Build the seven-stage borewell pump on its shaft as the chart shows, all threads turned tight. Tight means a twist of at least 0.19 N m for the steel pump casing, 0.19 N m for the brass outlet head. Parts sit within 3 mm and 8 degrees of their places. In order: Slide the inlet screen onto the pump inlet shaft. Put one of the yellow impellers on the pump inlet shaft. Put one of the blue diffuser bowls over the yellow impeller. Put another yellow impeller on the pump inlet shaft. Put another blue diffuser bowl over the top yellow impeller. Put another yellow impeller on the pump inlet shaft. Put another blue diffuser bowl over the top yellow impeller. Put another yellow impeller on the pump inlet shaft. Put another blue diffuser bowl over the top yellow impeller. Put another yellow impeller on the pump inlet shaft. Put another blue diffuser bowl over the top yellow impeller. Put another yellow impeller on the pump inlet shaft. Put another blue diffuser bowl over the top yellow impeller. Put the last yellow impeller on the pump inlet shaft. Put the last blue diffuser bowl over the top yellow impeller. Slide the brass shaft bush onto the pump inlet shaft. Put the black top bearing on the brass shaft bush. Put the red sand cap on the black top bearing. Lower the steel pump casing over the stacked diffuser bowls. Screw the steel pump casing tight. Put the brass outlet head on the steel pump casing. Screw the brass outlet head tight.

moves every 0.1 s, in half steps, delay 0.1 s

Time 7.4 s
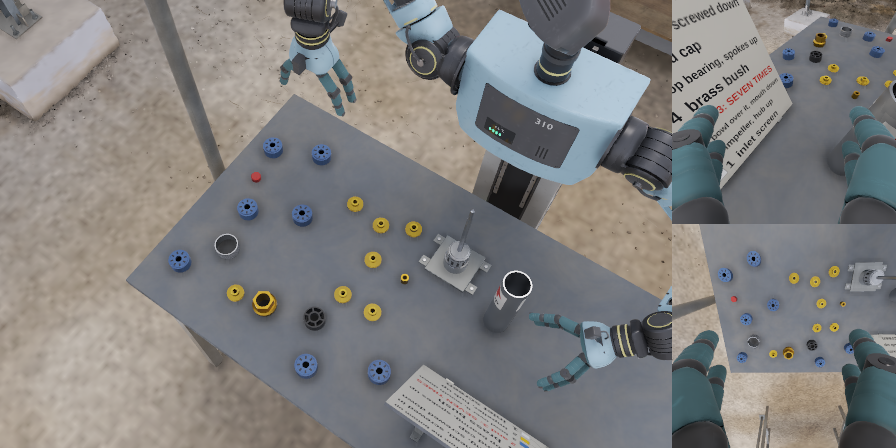C563 R482743446501600500582499442111t519434631i519566631m481566631r481434631e507709515 L590815338413550502502500600112t519566631i519434631m481434631r481566631e684806395

R514522455472492470500e471524499
R524530426453490452500e455540500
R530528398433490431500e439558501
R530512375415498414500e424582503
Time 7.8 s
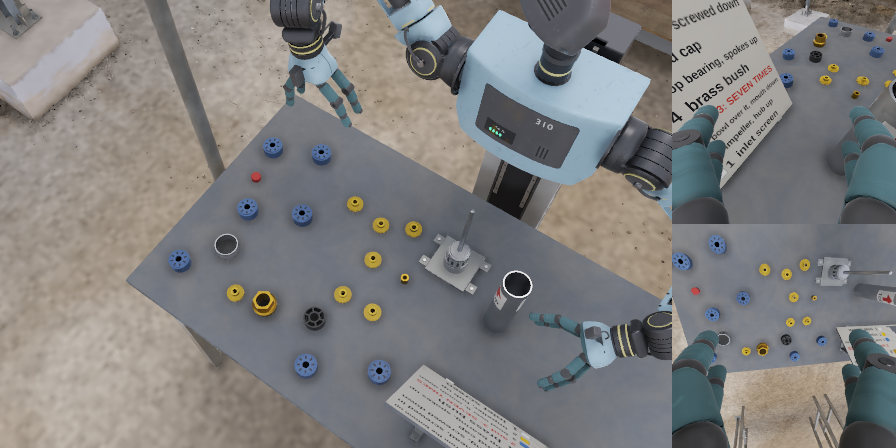C563 R484746439515598486582480447111t519434631i519566631m481566631r481434631e503713515 L590815338413550502502500600112t519566631i519434631m481434631r481566631e684806395

R512488362402514397500e416604501
R474464358395536382500e417628500
R412456368395560367500e426652502
R336480390407586356500e440674502
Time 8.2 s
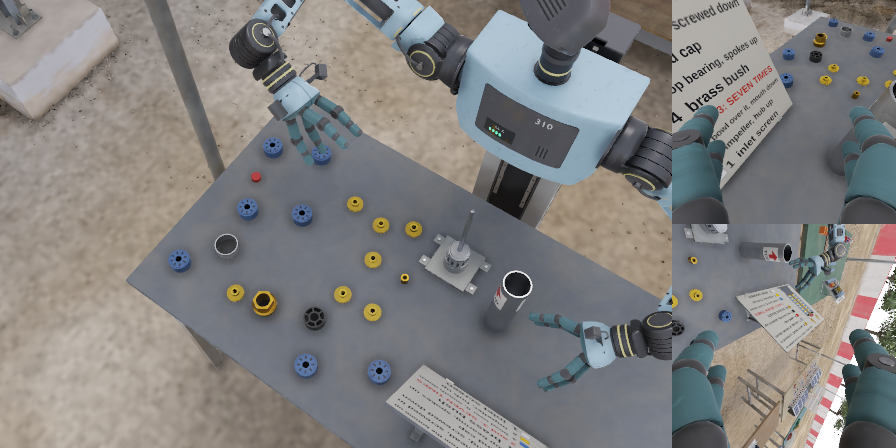C563 R488744415559555441550418473111t519434631i519566631m481566631r481434631e490728515 L590814338413550502502500600112t519566631i519434631m481434631r481566631e684806395

R266540421429608346500e460690504
R223614457455620346500e485698502
R222670493479620357500
R248702529498614376500
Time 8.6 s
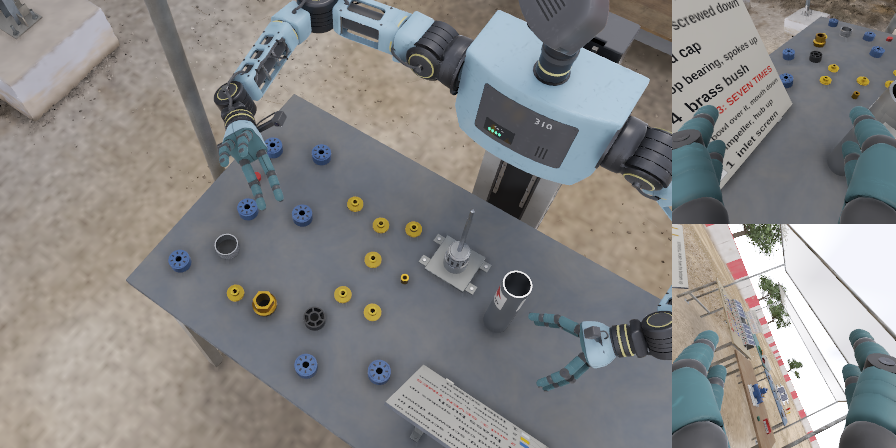C563 R453745399524475406463408515111t519434631i519566631m481566631r481434631e481758515 L590814338413550502502500600112t519566631i519434631m481434631r481566631e684806395

R295720558514602387500
R351740575524584392500
R412754582528564395500e571642481
R467752575528546397500e575628476
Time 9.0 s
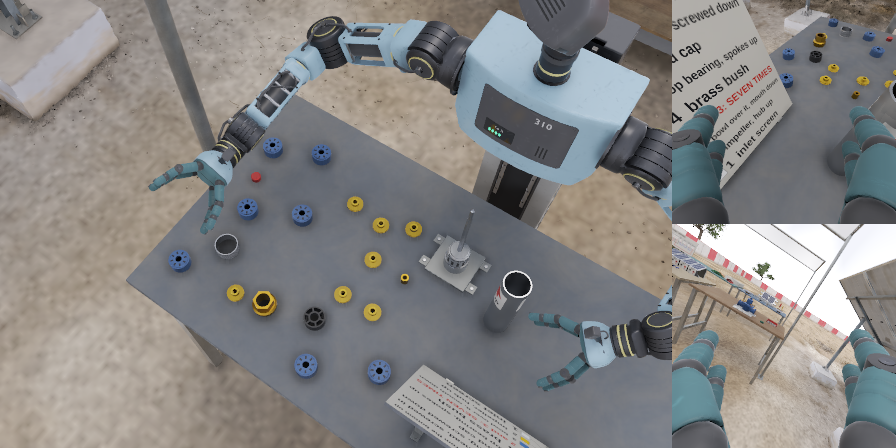C563 R411787408446493416428452550111t519434631i519566631m481566631r481434631e487786514 L590814338413550502502500600112t519566631i519434631m481434631r481566631e684806395

R513734562526530406500e576610474
R544702548520516416500e570590472
R556662536516508431500e561568476
R554616525510502449500e545546481
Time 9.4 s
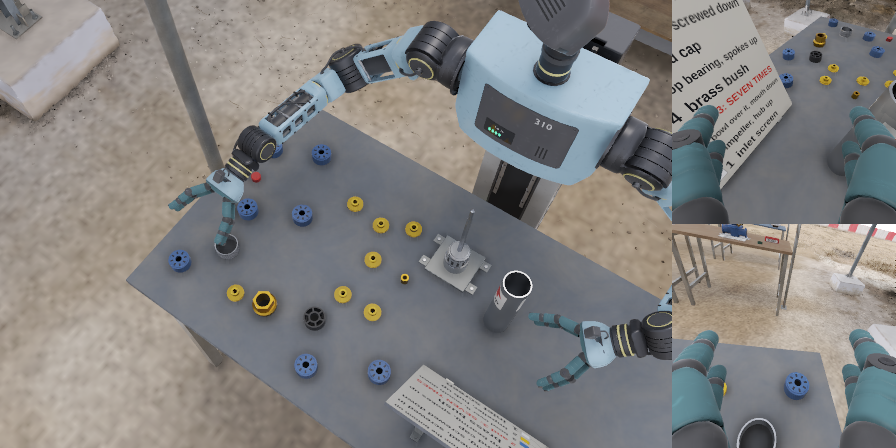C563 R412827418441536428420487559111t519434631i519566631m481566631r481434631e499805510 L590814338413550502502500600112t519566631i519434631m481434631r481566631e684806395

R540572515508500467500e528526487
R523536507
R509512504
hold
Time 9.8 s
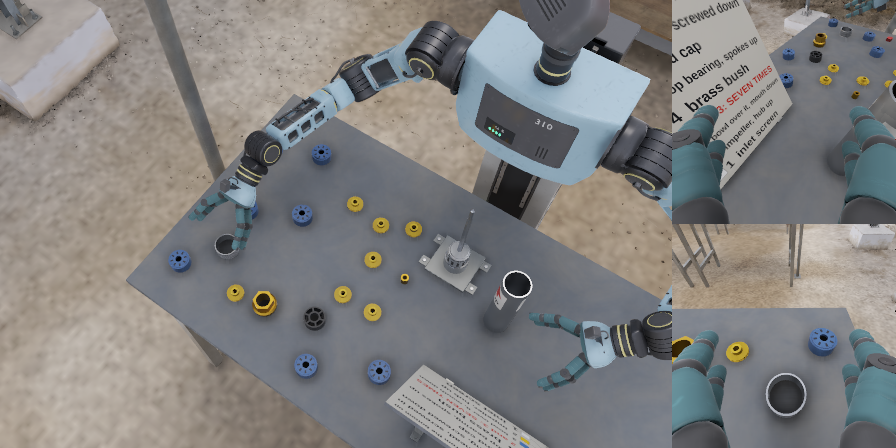C563 R419840420449550430419500559111t519434631i519566631m481566631r481434631e506811508 L590814338413550502502500600112t519566631i519434631m481434631r481566631e684806395

hold
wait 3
R502496503
hold
hold
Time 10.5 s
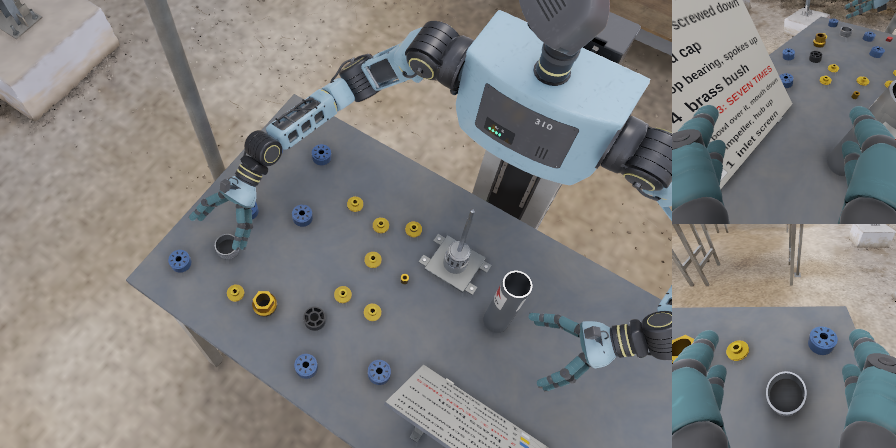C563 R419840421449550430419500559111t519434631i519566631m481566631r481434631e506811508 L590815338413550502502500600112t519566631i519434631m481434631r481566631e684806395

hold
R501526502t500504500i500495500m500495500r500505500
R499554503t500512500i500488500m500488500r500512500
R499572503t500512500i500488500m500488500
R499572503t500511500i500489500m500489500r500511500
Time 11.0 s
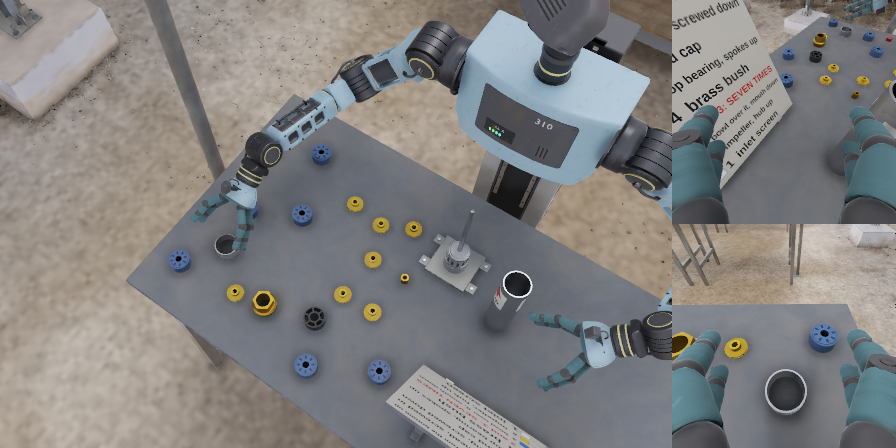C563 R418844421449550430419500559107t519438631i519562631m481562631r481438631e506811508 L590814338413550502502500600112t519566631i519434631m481434631r481566631e684806395

R499564503t500511500i500489500m500489500r500511500
R499558503t500511500i500489500m500489500r500511500
R501548502t500511500i500489500m500489500r500511500
R501538502t500511500i500489500m500489500r500511500
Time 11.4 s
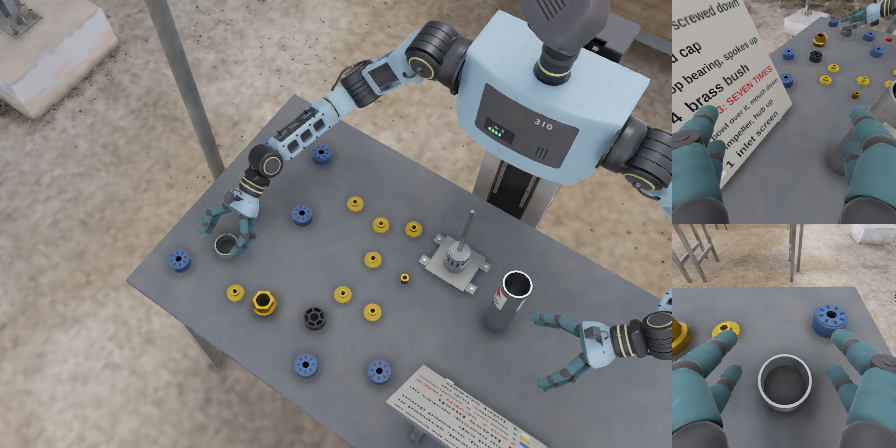C563 R418856421449550430419500559079t519453631i519548632m481548632r481452632e506813505 L590814338413550502502500600112t519566631i519434631m481434631r481566631e684806395

R501522502t500510500i500489500m500489500r500511500
Rt500504500i500496500m500496500r500504500
Rt500504500i500495500m500495500r500504500
Ri500498499m500498499r500502499
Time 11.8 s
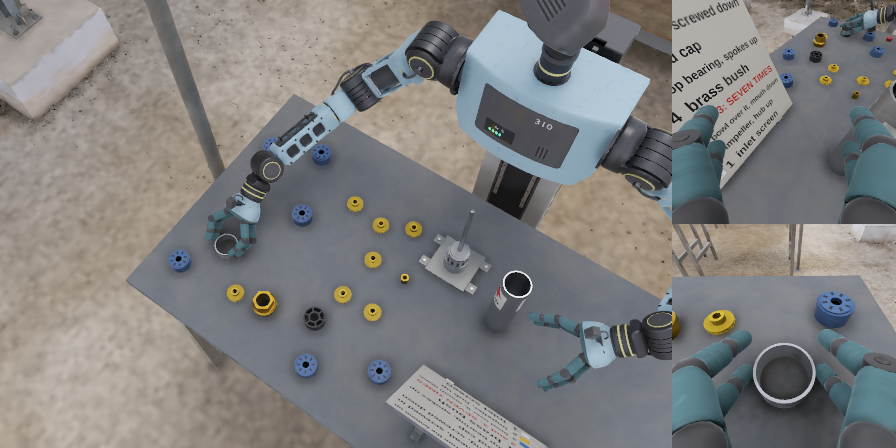C563 R418861421449550430419500559056t519464631i519537632m481537632r481463632e506813503 L590815338413550502502500600112t519566631i519434631m481434631r481566631e684806395

Rt500506499i500492499m500492499r500508499
Rt500501500i500498500m500498500r500502500
Rt500504499i500494499m500493499r500507499
Rt500498500i500501500m500498500r500503500
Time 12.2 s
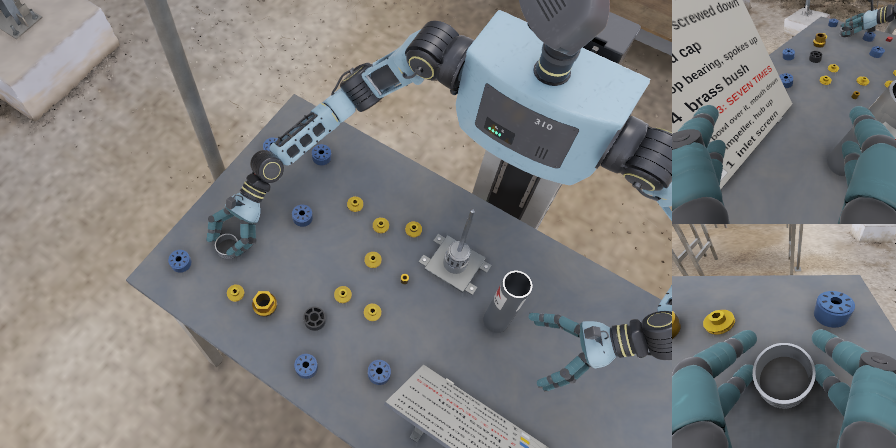C563 R418861421449550430419500559048t519468631i519532631m481536631r481464631e506813503 L590815338413550502502500600112t519566631i519434631m481434631r481566631e684806395

R501490502m500497500
R503480501m500497500
R506462501m500496500r500504500
R512448500500496500500
R537438498500482500500m500495500r500505500 L503498501
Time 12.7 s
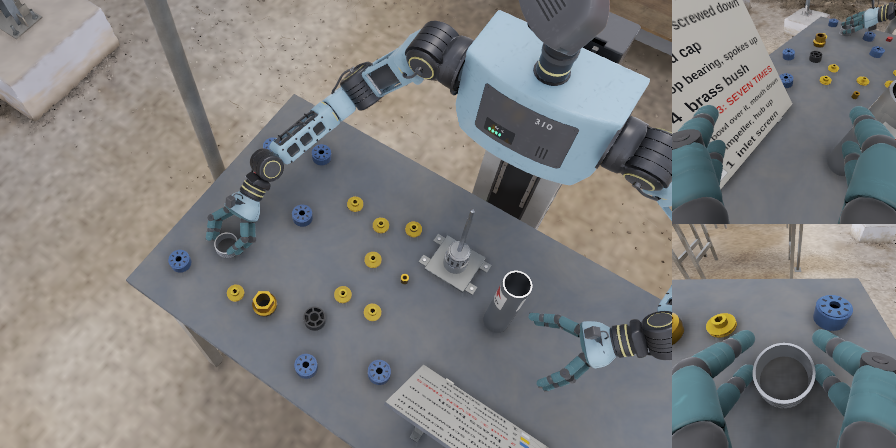C563 R418858421449550430419500559050t519467631i519533631m481536631r481464631e506813504 L590815338413550502502500600112t519566631i519434631m481434631r481566631e684806395

R564434497500466500500
R590436493500454500500r500506499
R602438493499446498500m500494499
R607442489499444498500r500507499
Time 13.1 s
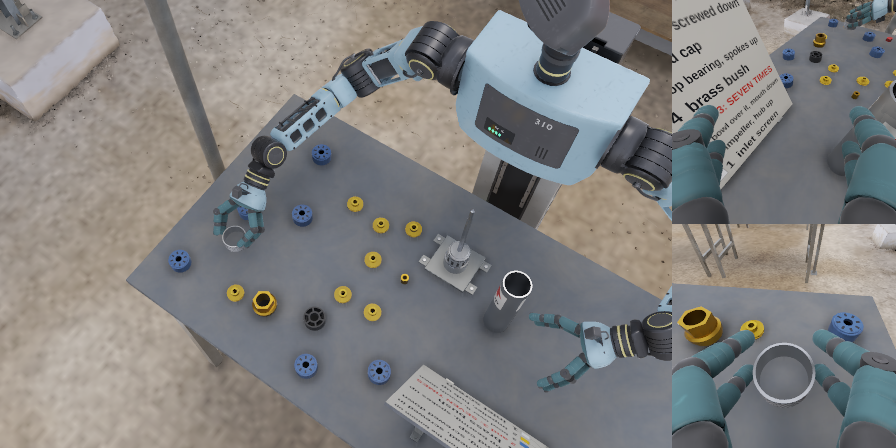C563 R427847421460550423411500546050t519467631i519533631m481535631r481464631e507809512 L590814338413550502502500600112t519566631i519434631m481434631r481566631e684806395

R607442489499442498500
R607442489498442501500m500493499
R608442491498442501500r500507499
R608444491499442498500r500508499
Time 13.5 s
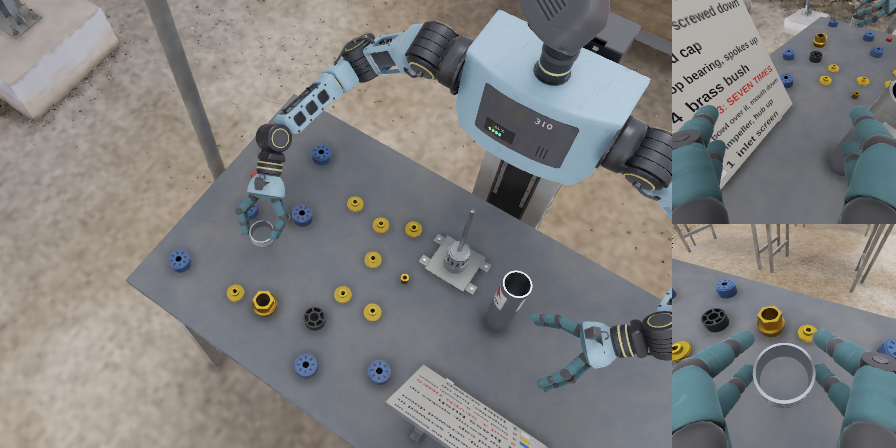C563 R443839419484551415402500519050t519467631i519533631m481535631r481465631e507805519 L590814338413550502502500600112t519566631i519434631m481434631r481566631e684806395

R608442491499442498500m500492499
R607442489499442498500
R607442489499442498500
R607442489499444498500r500509499
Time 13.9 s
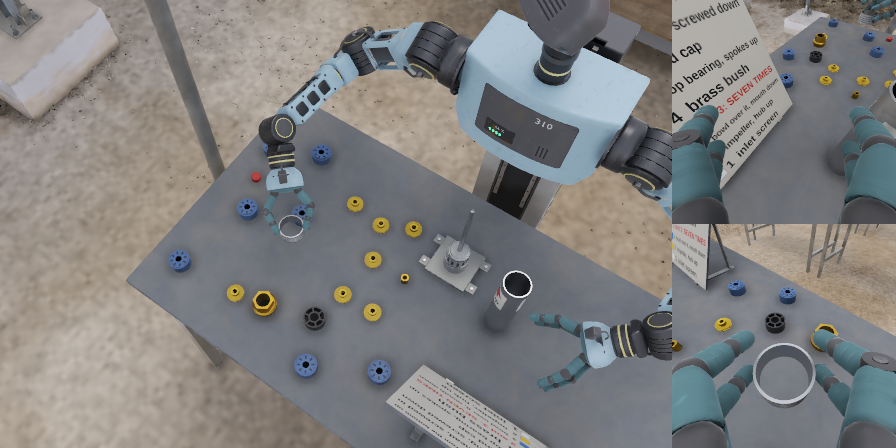C563 R465828417516550415402500482050t519467631i519533631m481535631r481465631e506802521 L590814338413550502502500600112t519566631i519434631m481434631r481566631e684806395

R607442489499444498500m500491499
R608442491500442500500e461476487
R607442489500442500500r500510499e457474480
R607442489499442498500m500490499e453476471
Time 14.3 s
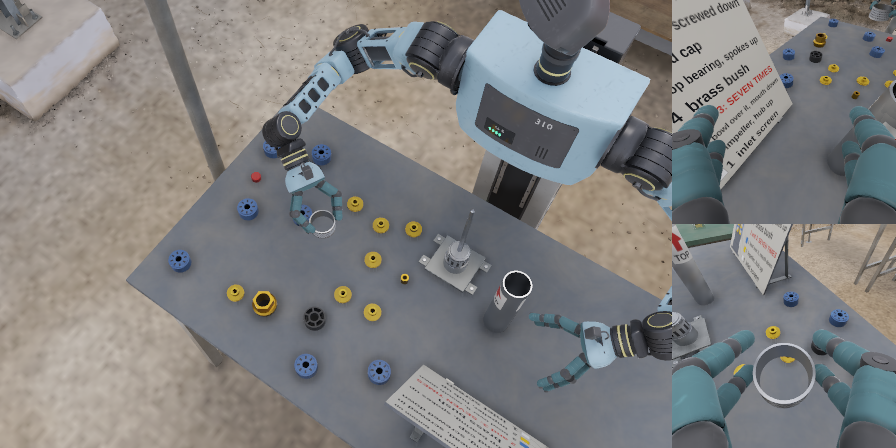C563 R483818415542550425413500451050t519467631i519533631m481535631r481465631e501799520 L590814338413550502502500600112t519566631i519434631m481434631r481566631e684806395

R607442489499444498500e453478463
R607442489499444498500r500510499
R608442491499444498500m500489499r500511499
R607442489499444498500
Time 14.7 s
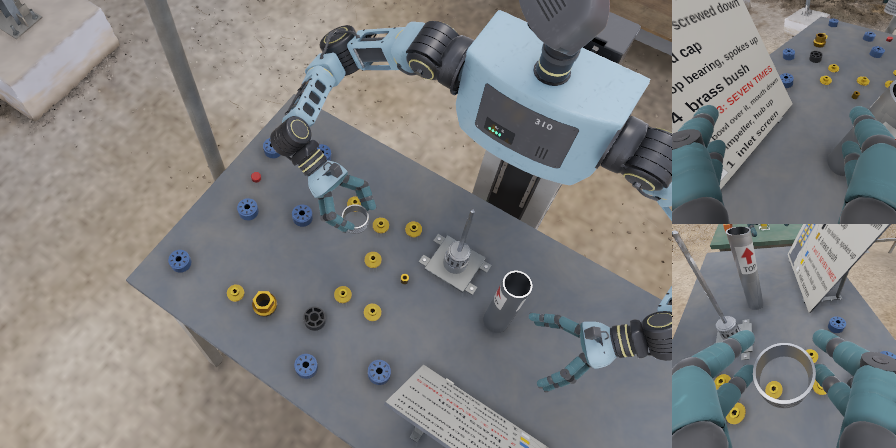C563 R502809413564551443433500425050t519467631i519533631m481535631r481465631e493795515 L590814338413550502502500600112t519566631i519434631m481434631r481566631e684806395

R607442489499444498500
R608442488499444498500
R608442488499444498500m500488498r500512498
R606444488500446500500
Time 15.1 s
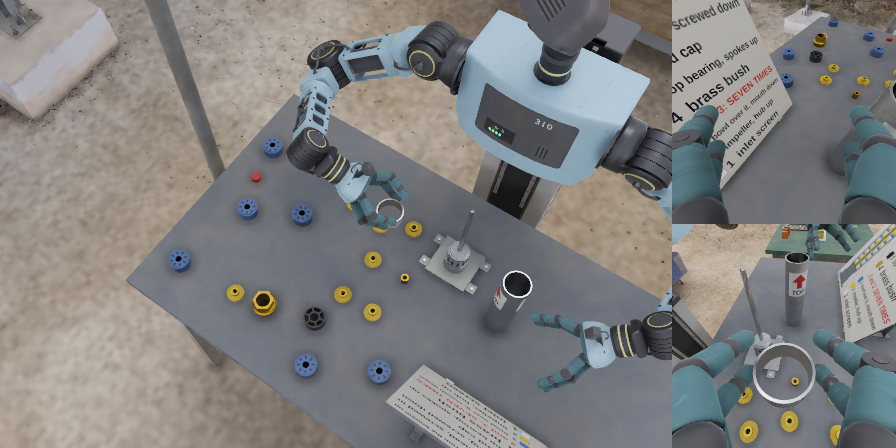C563 R521799411580550467461501408050t519467631i519533631m481535631r481465631e486795502 L590814338413550502502500600112t519566631i519434631m481434631r481566631e684806395

R600446489500448500500
R588452489499454498500
R573460492499462498500m500488498r500513498
R547472496499476498500m500487498
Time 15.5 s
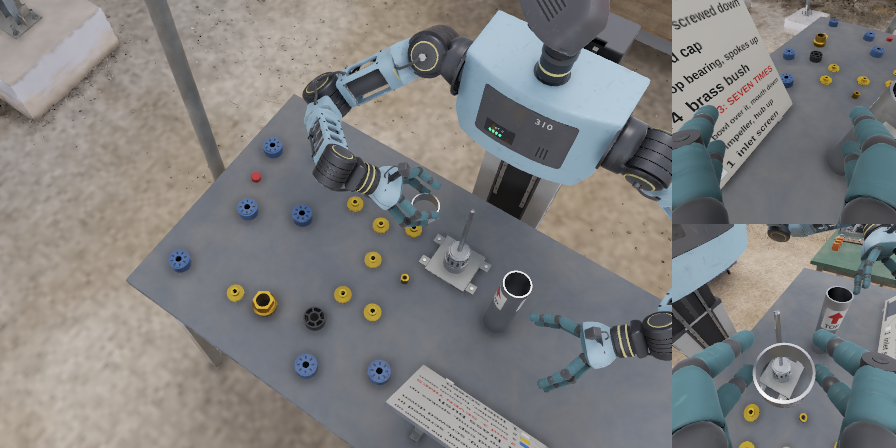C563 R538790409586550493491501400050t519467631i519533631m481535631r481465631e485798481 L590814338413550502502500600112t519566631i519434631m481434631r481566631e684806395

hold
R507494503
Rr500514498
hold
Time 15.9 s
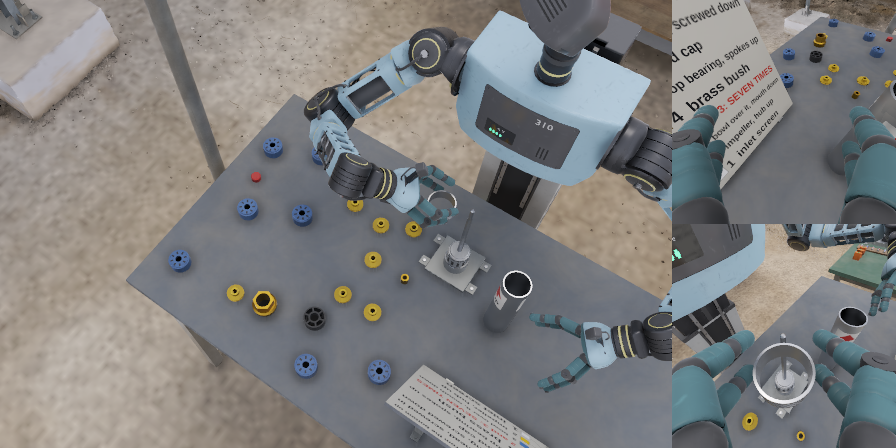C563 R544787409587550502502501400050t519467631i519533631m481535631r481465631e486798473 L590814338413550502502500600112t519566631i519434631m481434631r481566631e684806395

R501500502498500501500m500486498
hold
R511500503r500515498
R528498503
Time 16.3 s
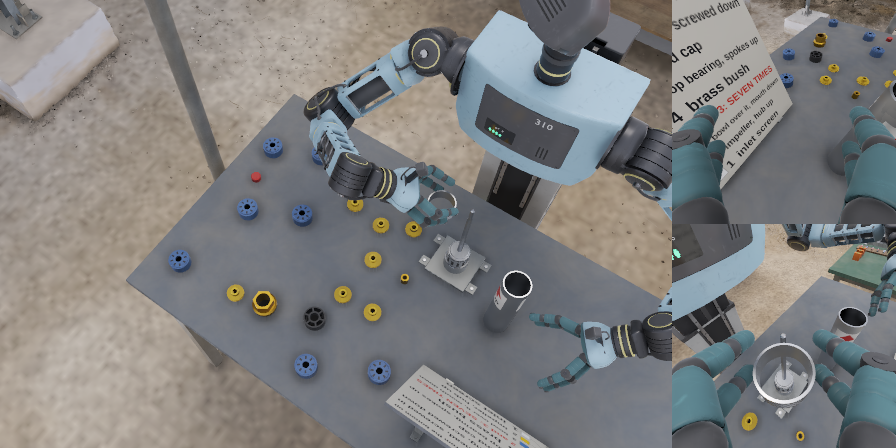C563 R544787409586550502502500400050t519467631i519533631m481535631r481465631e486798473 L590814338413550502502500600112t519566631i519434631m481434631r481566631e684806395

R545498504
R557500504m500485497
R564500504r500515497
R564502504
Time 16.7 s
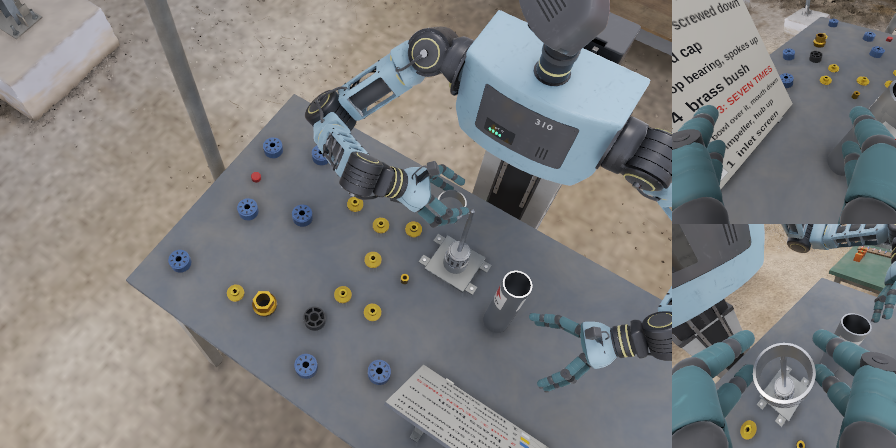C563 R551787409586550502502500400050t519467631i519533631m481535631r481465631e487799471 L590814338413550502502500600112t519566631i519434631m481434631r481566631e684806395

R555518505r500516497
R538544504
R519572504m500484497
R508592505
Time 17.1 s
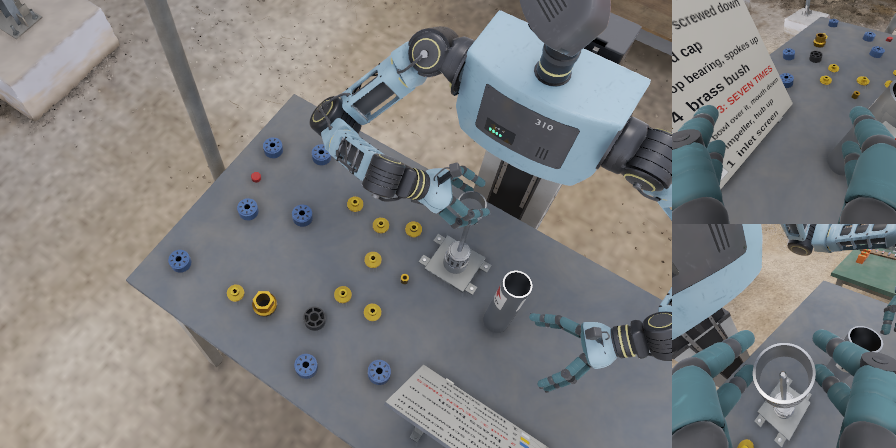C563 R560789409586550502502500400050t519467631i519533631m481535631r481465631e489802469 L590814338413550502502500600112t519566631i519434631m481434631r481566631e684806395

R500602504r500517497
R500606504
R499606503
R499606503m500483497
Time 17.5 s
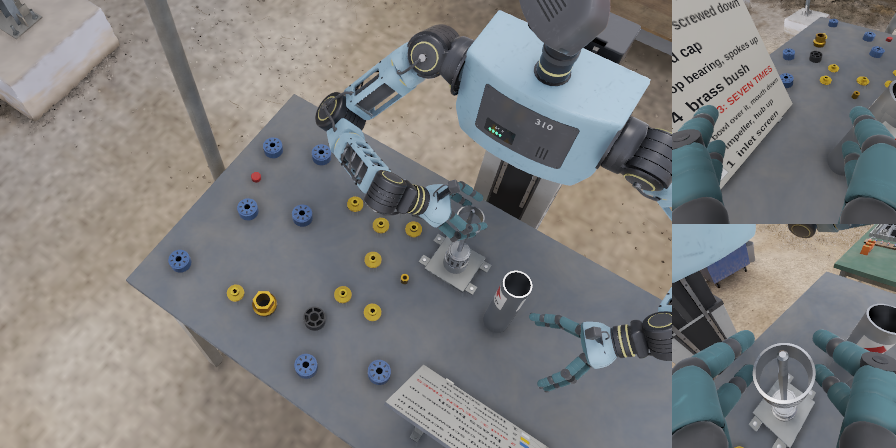C563 R562807409587550502502500400050t519467631i519533631m481535631r481465631e492806477 L590814338413550502502500600112t519566631i519434631m481434631r481566631e684806395

R499606503
R499606503
R499600503r500518496
R499590503
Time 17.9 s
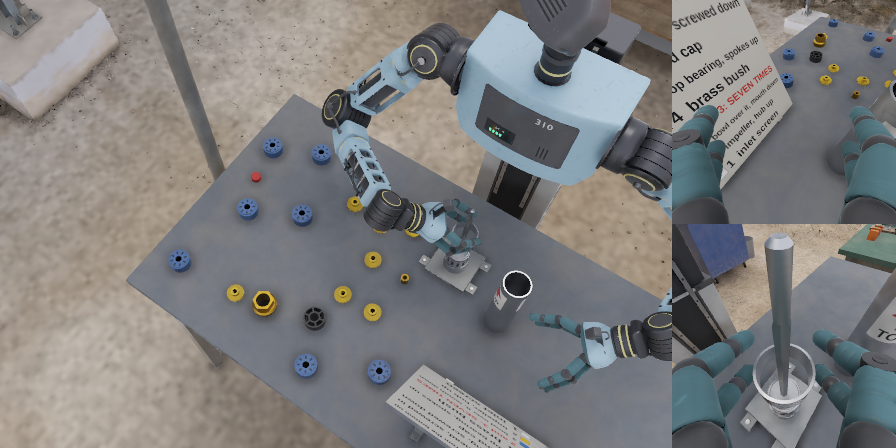C563 R562825409587550502502500400050t519467631i519533631m481535631r481465631e496810482 L590814338413550502502500600112t519566631i519434631m481434631r481566631e684806395

R499574503m500482497
R499556503
R501544502
R501538502r500518496
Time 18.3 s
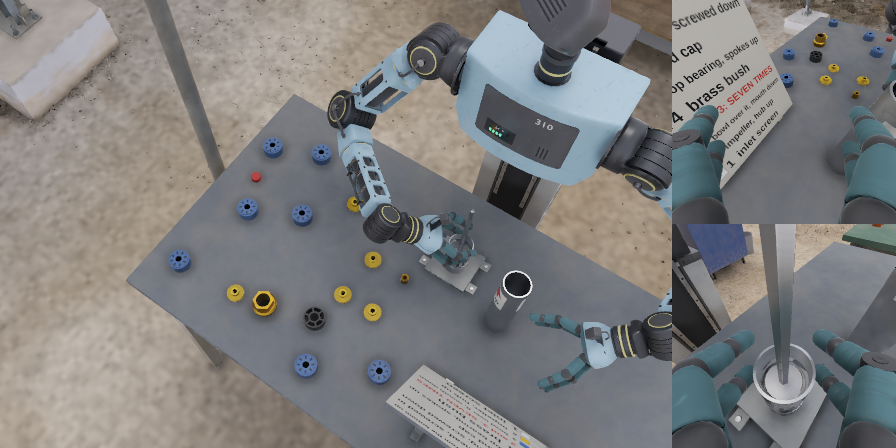C563 R561839409587550502502500400050t519467631i519533631m481535631r481466631e499812483 L590814338413550502502500600112t519566631i519434631m481434631r481566631e684806395

R501536502
R499534503m500481497r500519496
R499532503
R499528503
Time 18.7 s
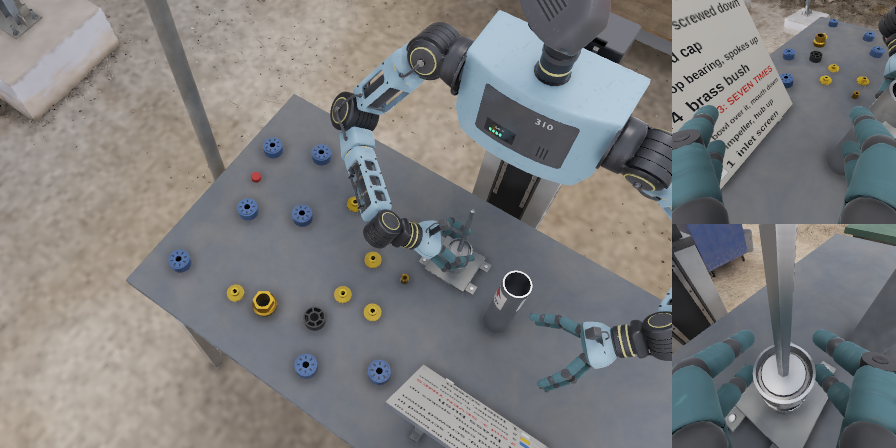C563 R562846409587550502502500400050t519467631i519533631m481535631r481466631e500813484 L590814338413550502502500600112t519566631i519434631m481434631r481566631e684806395

R499522503
hold
hold
Rm500480496r500520496
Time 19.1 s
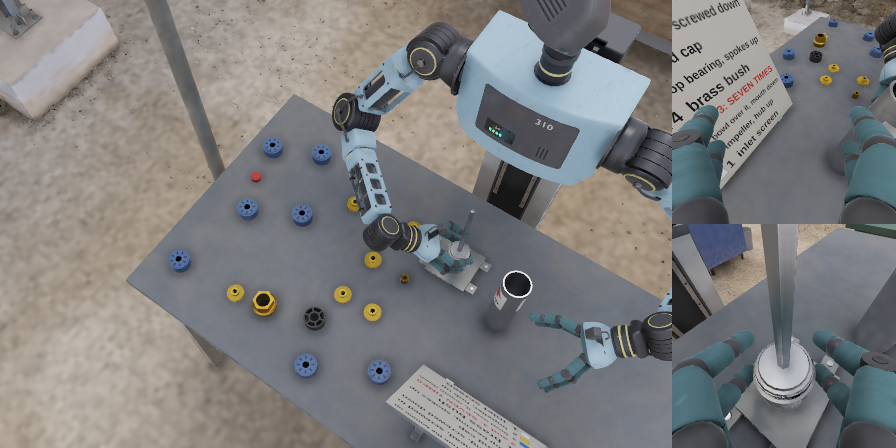C563 R562850409587550502502500400050t519467631i519533631m481535631r481466631e501814484 L590814338413550502502500600112t519566631i519434631m481434631r481566631e684806395

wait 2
Rt500489500i500511500m500491499r500509499
Rm500493499r500507499
Rt500491500m500494500r500505500
Rm500496500r500504500
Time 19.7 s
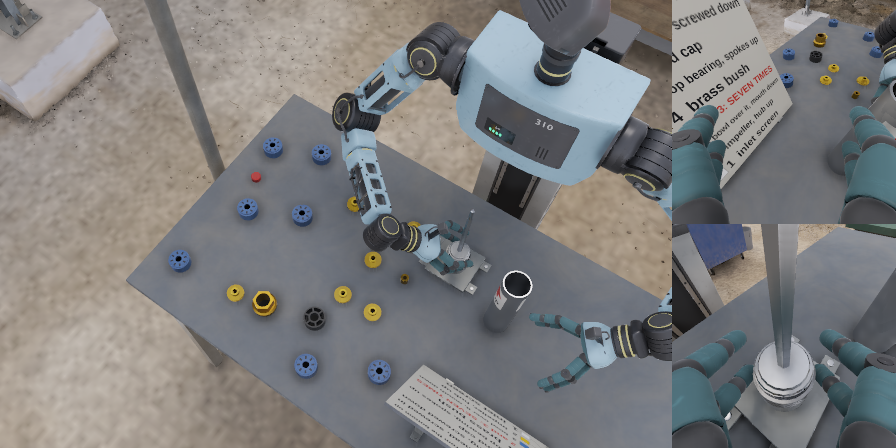C563 R561850409586550502502500400067t519458631i519541631m481535631r481465631e501814484 L590814338413550502502500600112t519566631i519434631m481434631r481566631e684806395

Rm500498500r500502500
Rm500499500r500501500
Rm500501500r500499500
Rm500502500r500498500
Rm500503500r500497500
Rm500505500r500495500
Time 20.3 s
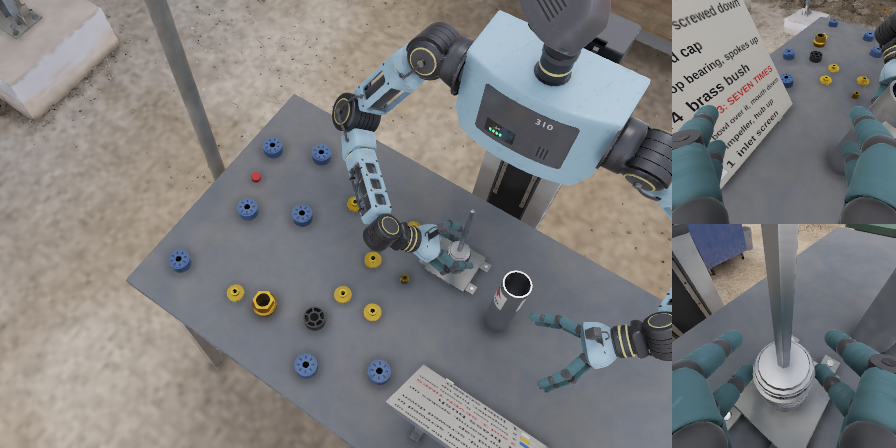C563 R561850409586550502502500400071t519456631i519544631m481537631r481463631e501814484 L590814338413550502502500600112t519566631i519434631m481434631r481566631e684806395

Rm500506500r500494500
hold
R497498502m500504500r500496500
R491498501
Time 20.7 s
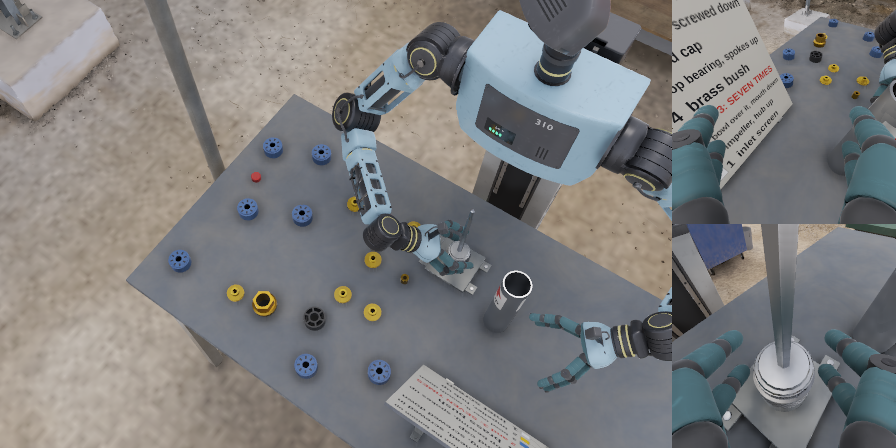C563 R561850409586550502502500400071t519456631i519544631m481542632r481458631e501814484 L590814338413550502502500600112t519566631i519434631m481434631r481566631e684806395

R472496501
R445492499
R418488502500502500500
R400486502500506500500
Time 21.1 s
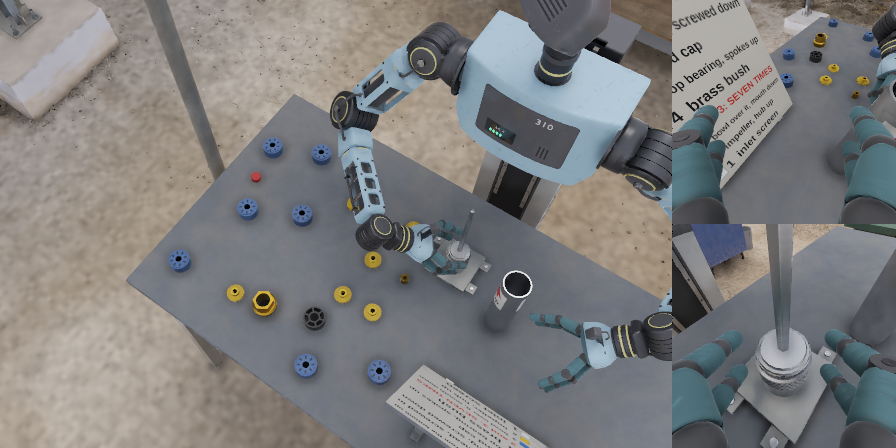C563 R556849409586550501502500400071t519456631i519544631m481544632r481456631e500813484 L590814338413550502502500600112t519566631i519434631m481434631r481566631e684806395

R388488507500516500500
R382492511500530500500
R379496517500540500500
R378496520500544500500
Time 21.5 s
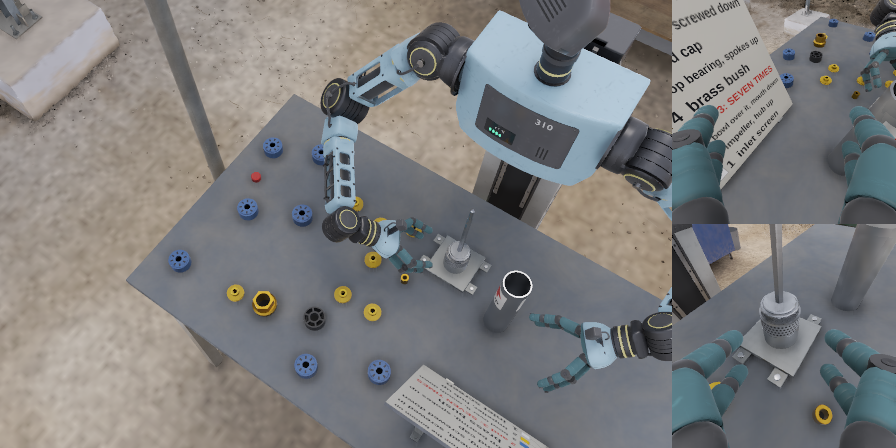C563 R536848410586550491490500401071t519456631i519544631m481544632r481456631e495808489 L590814338413550502502500600112t519566631i519434631m481434631r481566631e684806395

R382498520500544500500
R387502517500544500500
R410514512498538501500
R446530504498526501500
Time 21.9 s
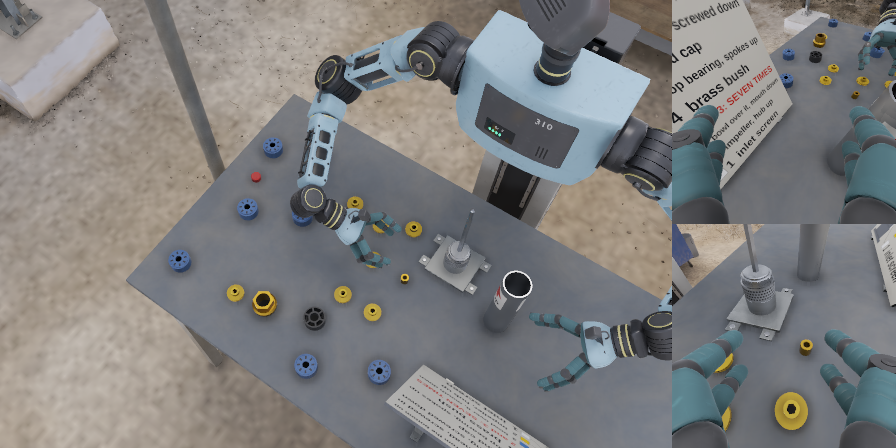C563 R515848412581550469464500407071t519456631i519544631m481544632r481456631e492802500 L590814338413550502502500600112t519566631i519434631m481434631r481566631e684806395

R478536499500514500500
hold
hold
hold
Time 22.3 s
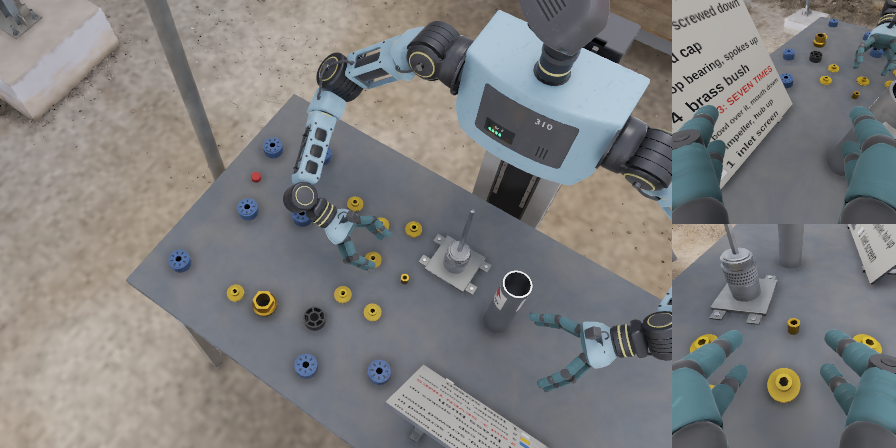C563 R510852412578550462456500410071t519456631i519544631m481544632r481456631e492802502 L590814338413550502502500600112t519566631i519434631m481434631r481566631e684806395

hold
R501514502t500506500i500494500m500495500r500505500
R501528502t500512500i500488500m500489500r500511500
R501536502498500501500t500512500i500488500r500511500
R501534502t500512500i500488500m500489500r500511500
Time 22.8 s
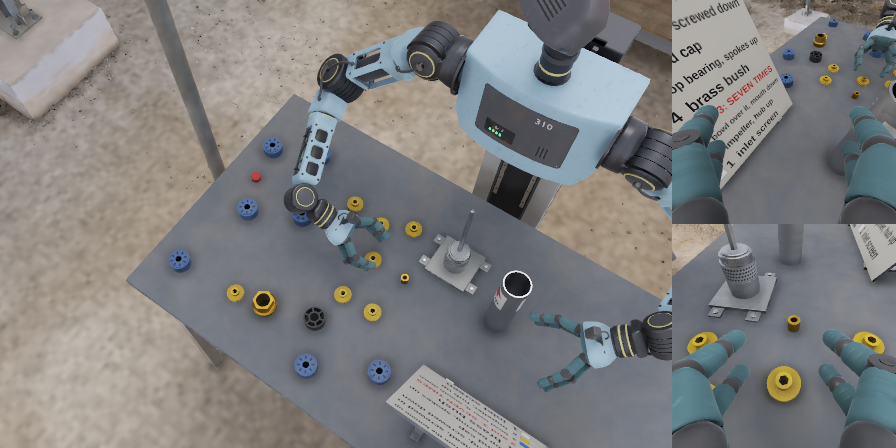C563 R511855412578550462456500410063t519461631i519540631m481541632r481459631e493803501 L590814338413550502502500600112t519566631i519434631m481434631r481566631e684806395

R502530503t500512500i500488500m500488500r500512500
R501524502t500512500i500488500m500488500r500512500
R501514502t500512500i500488500m500487500r500513500
Rt500505500i500488500m500487499r500513499
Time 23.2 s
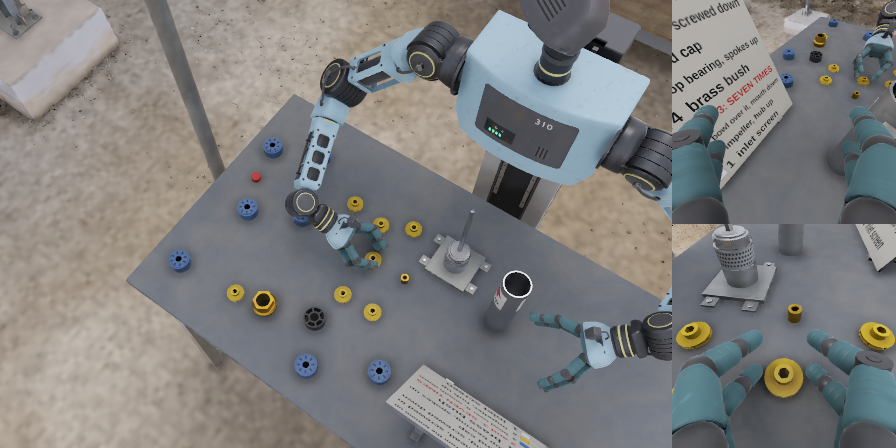C563 R511860412578550462456500410034t519476631i519526631m481527632r481473632e495805500 L590814338413550502502500600112t519566631i519434631m481434631r481566631e684806395

Rt500505500i500495500m500493499r500506499
R501500502t500504500i500495500m500494500r500506500
R501502502t500503499i500498499m500497499r500503499
Rt500502499m500497499
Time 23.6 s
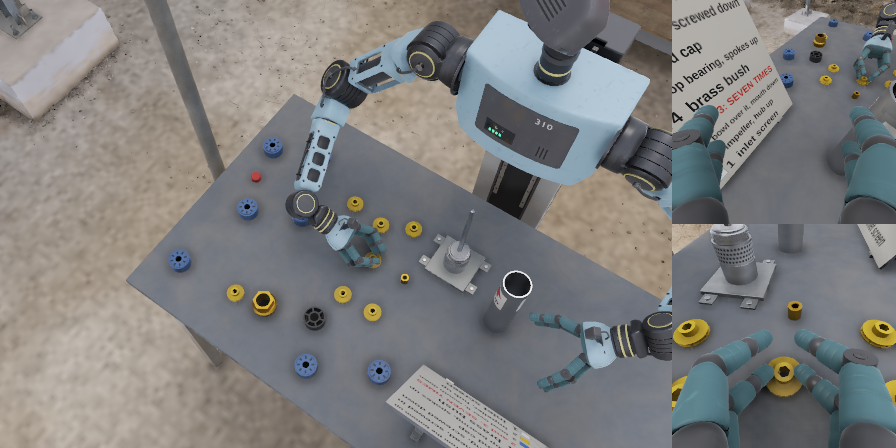C563 R511861412578550462456500410017t519483631i519517631m481517631r481482631e495806499 L590814338413550502502500600112t519566631i519434631m481434631r481566631e684806395

R501504502
R501502502
R499494503
R501482502
R501462502
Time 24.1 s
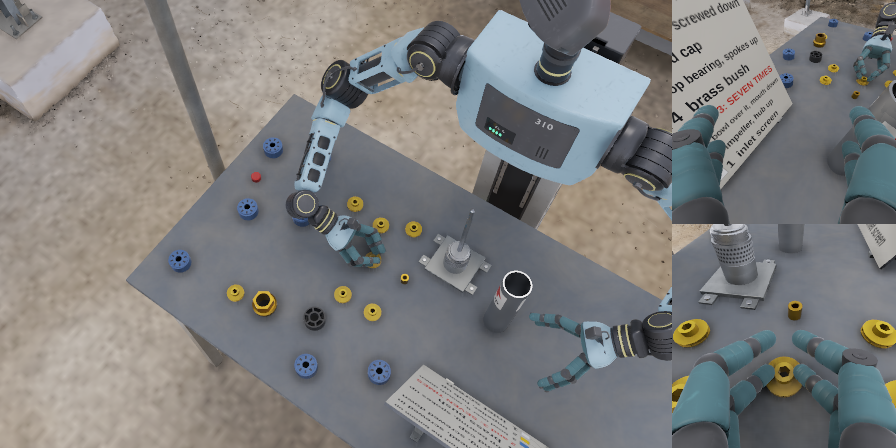C563 R511861412578550462456500410013t519485630i519515630m481517631r481483631e495806499 L590814338413550502502500600112t519566631i519434631m481434631r481566631e684806395

R504442500500498500500
R515422498500492500500
R527404495500484500500
R540388492500476500500
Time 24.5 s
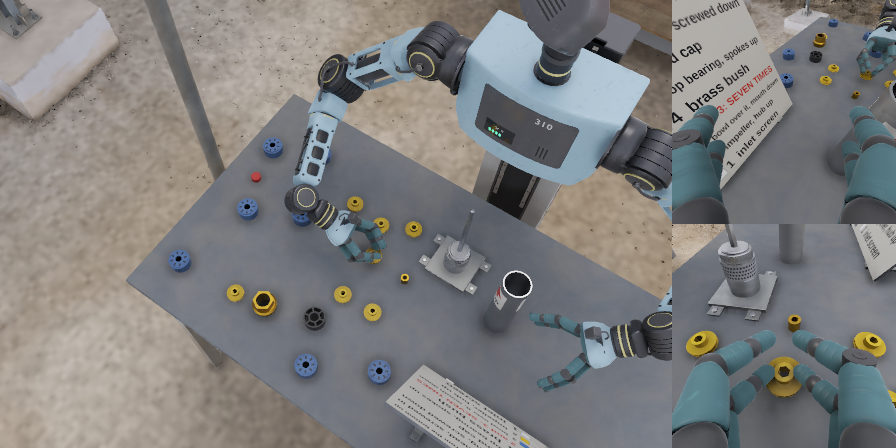C563 R511853412578550463457500410013t519485630i519515630m481517631r481483631e493803502 L590814338413550502502500600112t519566631i519434631m481434631r481566631e684806395

R549380491499470498500
R553376490499468498500
R556376491499468498500
R559376489501466497500
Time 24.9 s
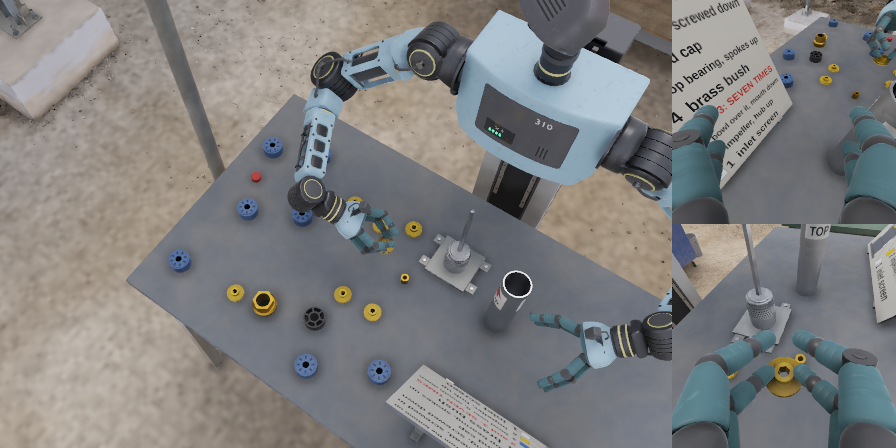C563 R519833410583551475471499404013t519485630i519515630m481517631r481483631e489799499 L590814338413550502502500600112t519566631i519434631m481434631r481566631e684806395

R561376488501464497500
R564378486501462497500
R567380486500460500500
R571384486499458498500
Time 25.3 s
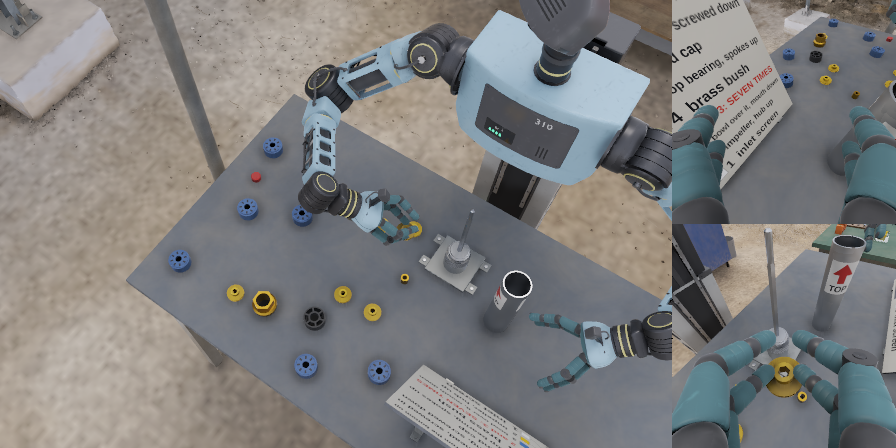C563 R528814409586550490489500401013t519485630i519515630m481517631r481483631e486799487 L590814338413550502502500600112t519566631i519434631m481434631r481566631e684806395

R571388486499460498500
R561406488499466498500
R547428492500472500500
R528458496
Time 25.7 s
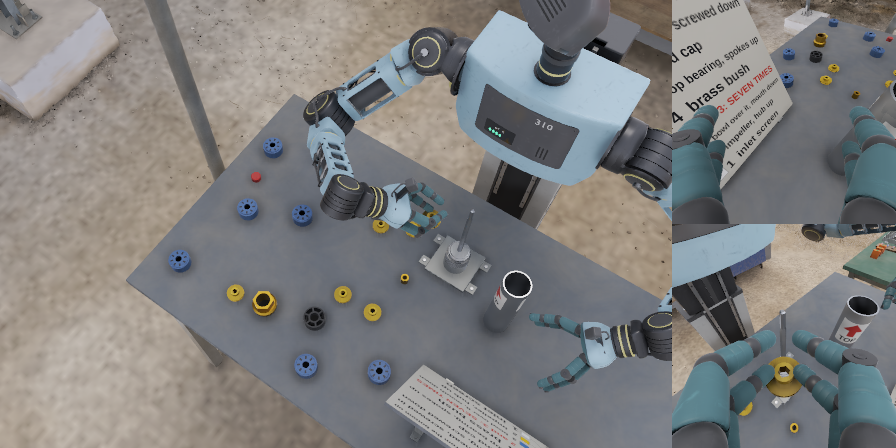C563 R541792406585550513516500401013t519485630i519515630m481517631r481483631e486797468 L590814338413550502502500600112t519566631i519434631m481434631r481566631e684806395

hold
R504494502499498498500
hold
hold
